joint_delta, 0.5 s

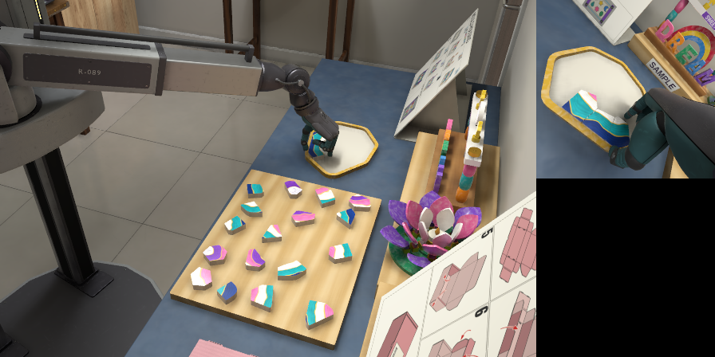R joints -51 77 211 -15 -53 34, 534 568 831, -16 -7 -98, 90 39 -17, 31, tips 15 13 122, 15 82 123, 6 36 87, -8 31 78, -18 32 70. Torso joints 709. Base. Camera 1086 -518 1682, -43 65 -62, 83 55 0

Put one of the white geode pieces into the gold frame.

R524513484513499464504t500497500i500502500m500500500r500500499l500500500
